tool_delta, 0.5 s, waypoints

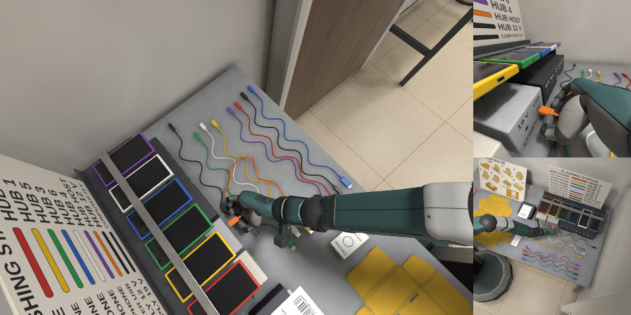R -40 692 47, -54 73 -42, -61 -1 79, 10, tips 18 29 107, 18 65 108, 6 43 74. Base. Camera 719, -5 95 31, 100 5 0

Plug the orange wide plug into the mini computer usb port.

R493501491499500501499t500500500i500500500m500500501 B500500500
